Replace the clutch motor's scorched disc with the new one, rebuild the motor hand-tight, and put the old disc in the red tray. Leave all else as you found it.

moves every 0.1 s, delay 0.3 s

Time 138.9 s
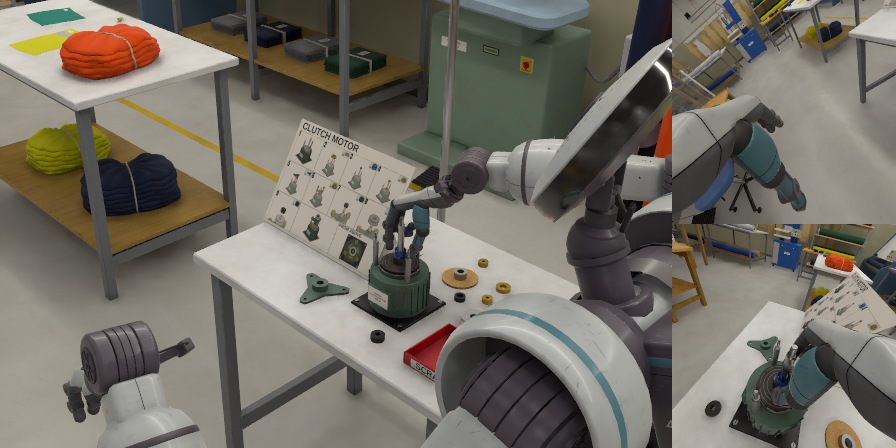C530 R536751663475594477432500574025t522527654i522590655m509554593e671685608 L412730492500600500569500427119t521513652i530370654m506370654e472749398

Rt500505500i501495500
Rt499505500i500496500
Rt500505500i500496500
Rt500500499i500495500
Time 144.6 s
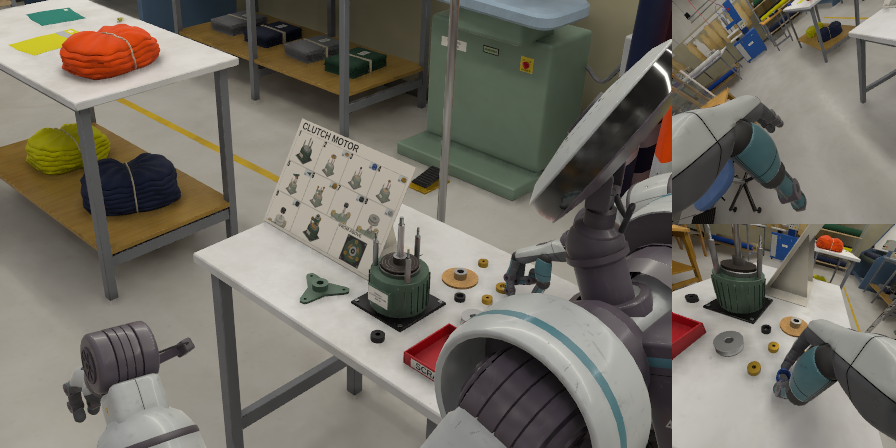C530 R608785660476594477432501573012t522537653i523582655m509556578e707672588 L412730492500600500569500427119t521513652i530370654m506370654e472749398

R500476500t500492500i499506500m500499503
R500461500t500489500i499509500m500499507
R499450500m500500507
R498442500i499503500m500500508
R495440500m500500507
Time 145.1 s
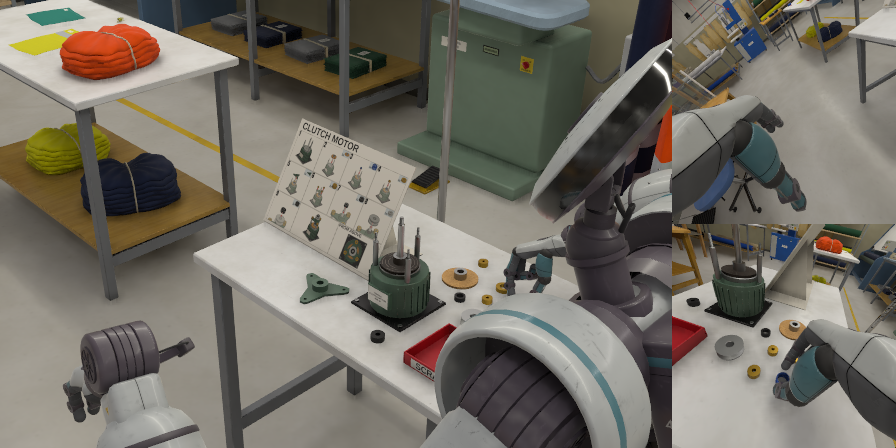C530 R608780660476594477432501573016t522534653i523585655m509555579e709670586 L412730492500600500569500427119t521513652i530370654m506370654e472749398

R489440501m500499506
R483442502t499499500m500500503
R475445502m500500502
R467449502
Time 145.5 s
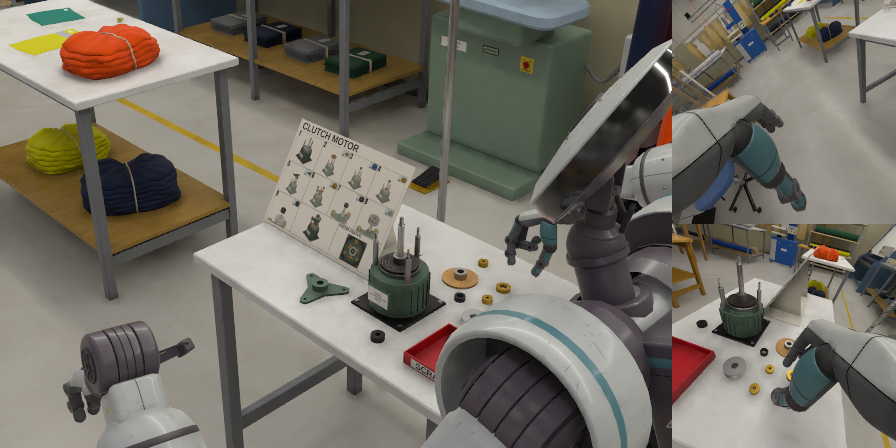C530 R607757660476594477432500573027t522525653i522591655m509555589e714662581 L412730491500600500569500427119t521513652i530370654m506370654e472749398

R457458502
R449467502
R443480503
R439489503e464523529
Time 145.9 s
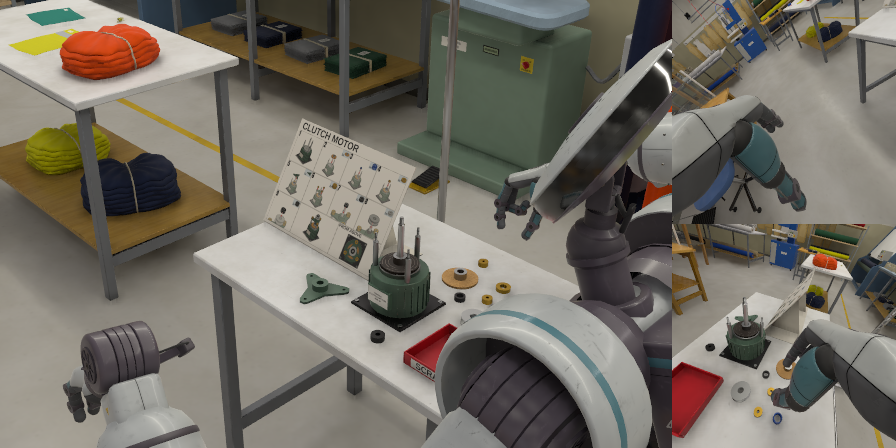C530 R597733660475594477432500573028t521525653i522591655m509554593e714660582 L412730491500600500569500427119t521513652i530370654m506370654e472749398

R438496503501501500500
R438497502
R438500501
R439502502
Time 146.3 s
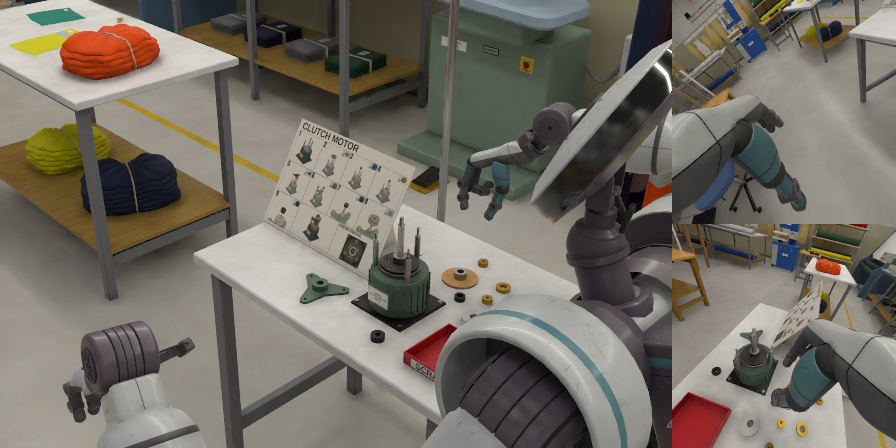C530 R575724661475594476432501573028t521525653i522591655m509554593e701669592 L412730491500600499569499427119t521513652i530370654m506370654e472749398

R445511502e456516520
R455523501
R475540501
R492554500
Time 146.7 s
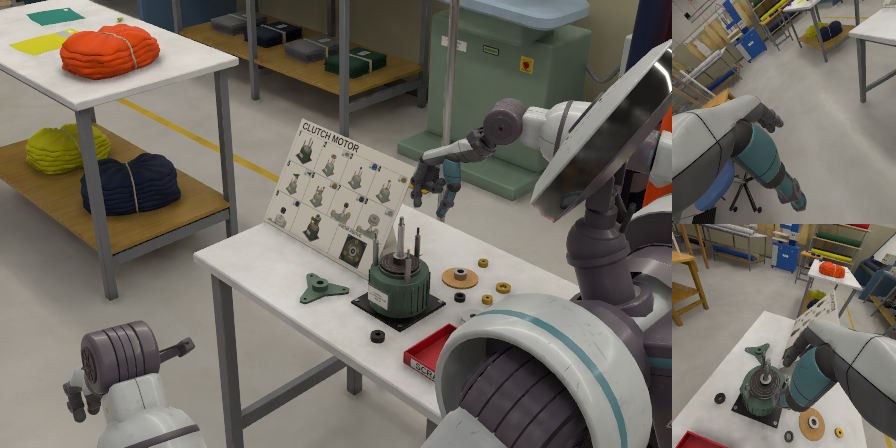C530 R549723662475594476432501574028t521525653i522591655m509554593e682678604 L412730491500600499569499427119t521513652i530370654m506370654e472749398

R502557500
R503550499
R502537500e499509498
R501525499e500504499
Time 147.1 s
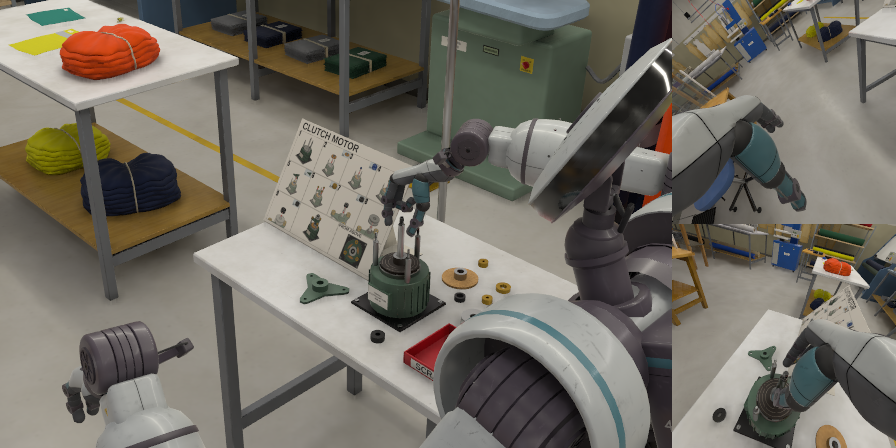C530 R536738663476594477432501574028t521525653i522591655m509554593e671686607 L411730491500600500569499427119t521513652i530370654m506370654e472749398

R500512500
hold
hold
hold
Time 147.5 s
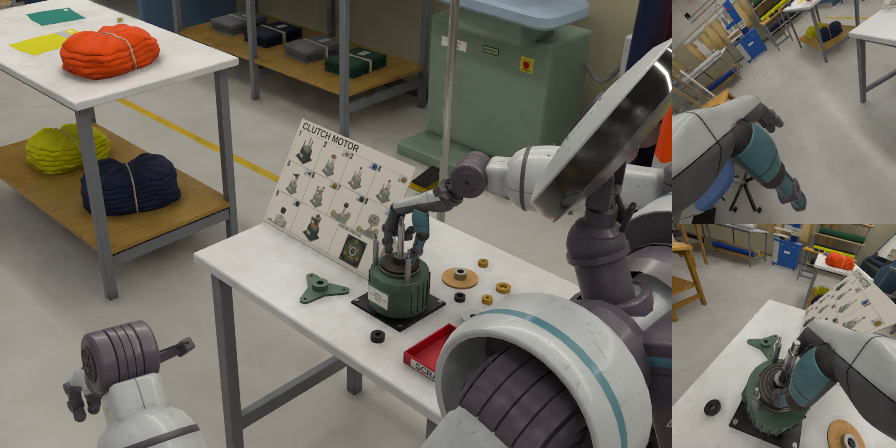C530 R536754663475594477432500574028t521525653i522591655m509554593e671690607 L412730492500600500569500427119t521513652i530370654m506370654e472749398

Rt500502500i500498500
Rt500505500i500495500
hold
Rt500505500i501495500
Rt500505500i501495500
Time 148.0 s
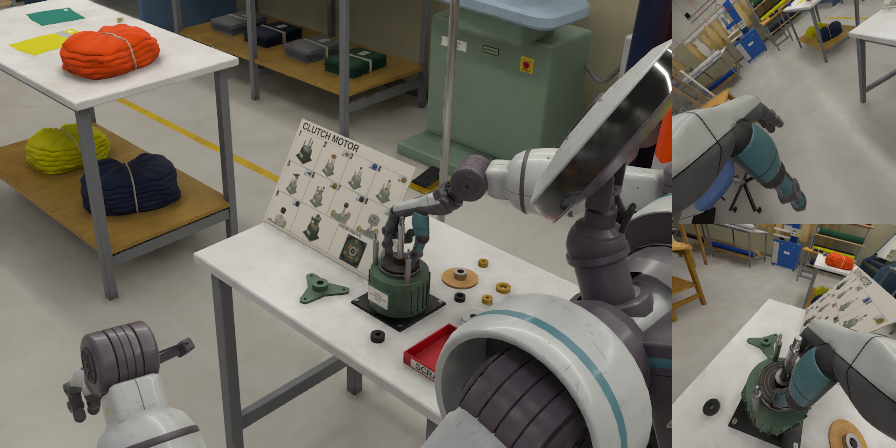C530 R536755663475594477432500574027t521525653i522591655m509554593e671690606 L412730491500600500569500427119t521513652i530370654m506370654e472749398

Ri501495500
Rt499505500i500495500
Rt499505500i500495500
Rt499505500i500499500
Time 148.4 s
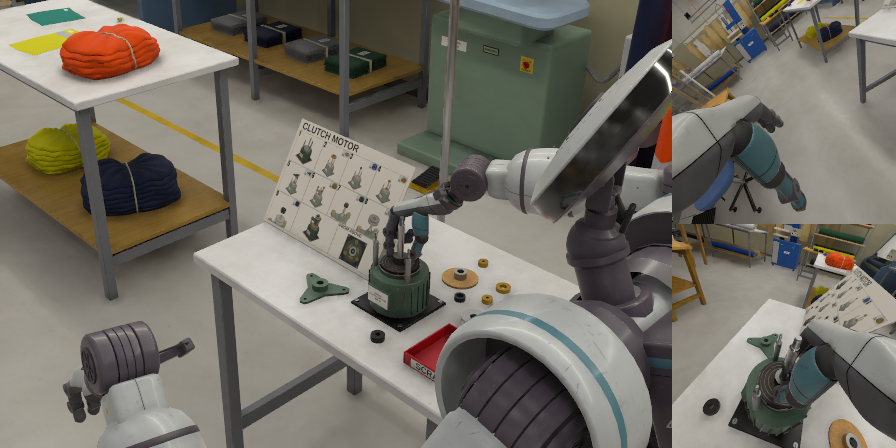C530 R536755663475594477432500574018t522530654i523584655m509554593e671690606 L412730491500600500569500427119t521513652i530370654m506370654e472749398

Rt500504499i501496499
R500502500t500511497i501490497m500500497
Rt501517495i502483495m500499496
Rt501518495i503483495
Ri503483495m500500496
Rm500500496
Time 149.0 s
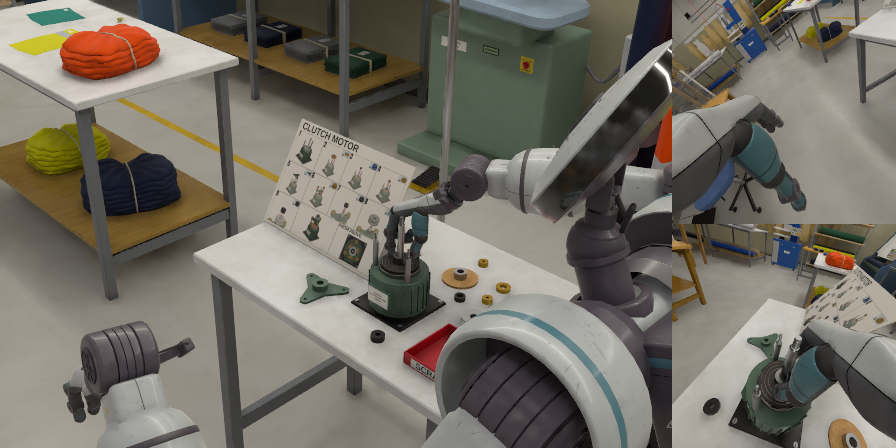C530 R536755662475594477432500574014t522533654i523581655m509554592e671690606 L412730491500600500569500427119t521513652i530370654m506370654e472749398

Rm500500496
Rm500500496
hold
Rm500500496
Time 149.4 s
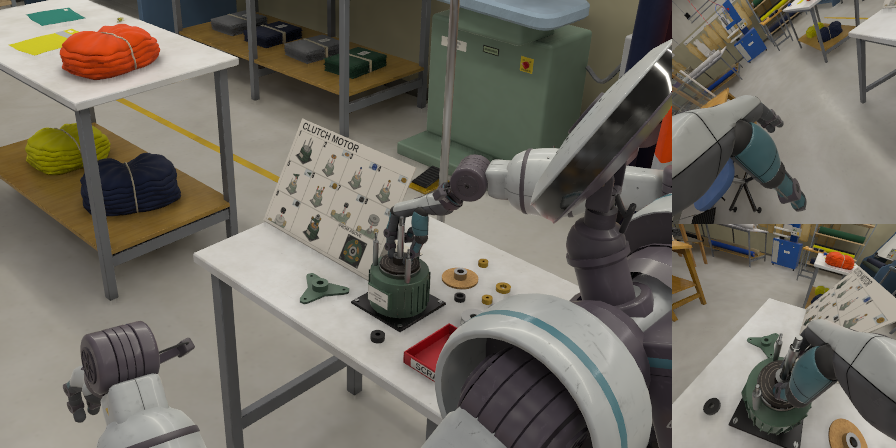C530 R536755662475594477432500574012t522535653i524580654m509554587e671690606 L412730491500600500569500427119t521513652i530370654m506370654e472749398

hold
Rm500501497
hold
R500500501
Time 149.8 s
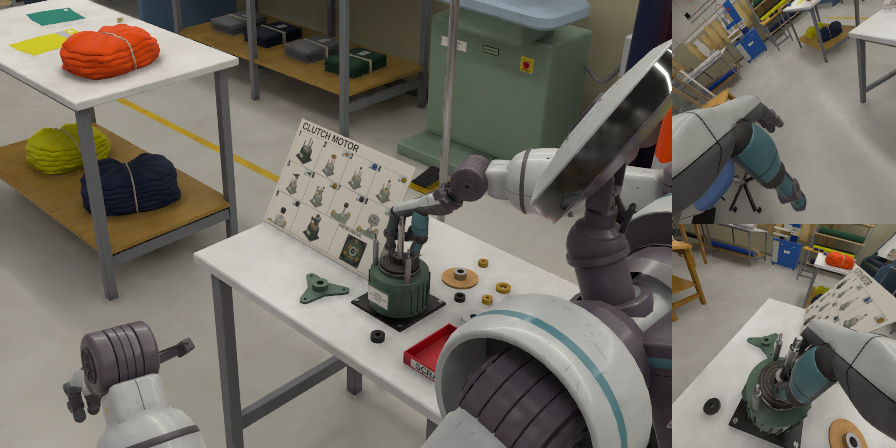C530 R536755662475594477432500574012t522535653i524580654m509554582e671690606 L412730491500600500569500427119t521513652i530370654m506370654e472749398

R500495501m500501499
R500488501
R500478500
R500471500
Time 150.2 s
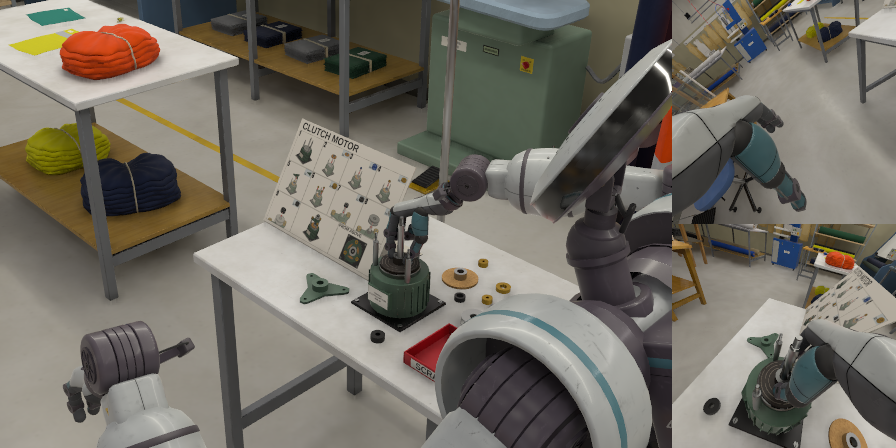C530 R536755662475594477432500574012t522535653i524580654m509555579e671690606 L412730491500600500569500427119t521513652i530370654m506370654e472749398

R500469500
R500470501
R500469501
R500469501
